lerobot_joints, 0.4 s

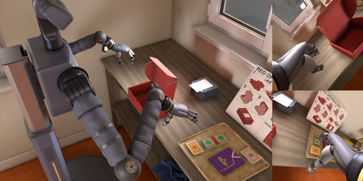R joints 12 56 -17 130 28 -86 56, 473 -317 909, 7 0 -100, 96 -28 7, 96, tips 15 -24 117, 21 115 119, 4 115 121, -12 115 117, -28 111 98. L joints 9 50 -11 134 43 -73 20, 460 227 935, 16 -6 -98, -91 37 -17, 44, tips 15 -17 125, 21 -76 126, 4 -76 125, -12 -77 122, -28 -79 109. Torso joints 686. Base. Camera -63 -1022 1808, 33 71 -63, 89 -45 -5
{"right_j1.pos": 12.4, "right_j2.pos": 56.0, "right_j3.pos": -17.3, "right_j4.pos": 129.8, "right_j5.pos": 27.8, "right_j6.pos": -85.5, "right_j7.pos": 56.0, "right_grip.pos": 100, "right_thumb_x.pos": 15.0, "right_thumb_y.pos": -23.7, "right_thumb_z.pos": 116.8, "right_index_x.pos": 20.8, "right_index_y.pos": 115.2, "right_index_z.pos": 119.3, "right_middle_x.pos": 3.9, "right_middle_y.pos": 115.2, "right_middle_z.pos": 120.7, "right_ring_x.pos": -12.3, "right_ring_y.pos": 115.0, "right_ring_z.pos": 116.9, "right_little_x.pos": -28.4, "right_little_y.pos": 110.5, "right_little_z.pos": 97.9, "left_j1.pos": 9.5, "left_j2.pos": 49.7, "left_j3.pos": -11.0, "left_j4.pos": 133.9, "left_j5.pos": 43.2, "left_j6.pos": -72.9, "left_j7.pos": 20.5, "left_grip.pos": 46, "left_thumb_x.pos": 15.3, "left_thumb_y.pos": -17.2, "left_thumb_z.pos": 124.7, "left_index_x.pos": 21.1, "left_index_y.pos": -76.4, "left_index_z.pos": 125.6, "left_middle_x.pos": 4.3, "left_middle_y.pos": -76.2, "left_middle_z.pos": 125.2, "left_ring_x.pos": -12.3, "left_ring_y.pos": -76.9, "left_ring_z.pos": 121.7, "left_little_x.pos": -27.8, "left_little_y.pos": -78.8, "left_little_z.pos": 109.1, "t1.pos": 686.1, "forward.pos": 0.0, "left.pos": 0.0, "turn_left.pos": 0.0}

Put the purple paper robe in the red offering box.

{"right_j1.pos": 20.1, "right_j2.pos": 48.0, "right_j3.pos": -18.0, "right_j4.pos": 114.9, "right_j5.pos": 16.8, "right_j6.pos": -99.5, "right_j7.pos": 69.5, "right_grip.pos": 100, "right_thumb_x.pos": 14.9, "right_thumb_y.pos": -17.2, "right_thumb_z.pos": 120.0, "right_index_x.pos": 20.8, "right_index_y.pos": 107.7, "right_index_z.pos": 122.4, "right_middle_x.pos": 3.9, "right_middle_y.pos": 110.1, "right_middle_z.pos": 122.5, "right_ring_x.pos": -12.3, "right_ring_y.pos": 111.7, "right_ring_z.pos": 118.9, "right_little_x.pos": -28.4, "right_little_y.pos": 110.1, "right_little_z.pos": 98.1, "left_j1.pos": 9.5, "left_j2.pos": 49.7, "left_j3.pos": -11.0, "left_j4.pos": 133.8, "left_j5.pos": 43.2, "left_j6.pos": -72.9, "left_j7.pos": 20.4, "left_grip.pos": 46, "left_thumb_x.pos": 15.5, "left_thumb_y.pos": -16.9, "left_thumb_z.pos": 124.9, "left_index_x.pos": 21.1, "left_index_y.pos": -76.8, "left_index_z.pos": 125.6, "left_middle_x.pos": 4.3, "left_middle_y.pos": -76.1, "left_middle_z.pos": 125.2, "left_ring_x.pos": -12.4, "left_ring_y.pos": -76.6, "left_ring_z.pos": 121.6, "left_little_x.pos": -27.7, "left_little_y.pos": -78.9, "left_little_z.pos": 109.0, "t1.pos": 686.2, "forward.pos": 0.0, "left.pos": 0.0, "turn_left.pos": 0.0}
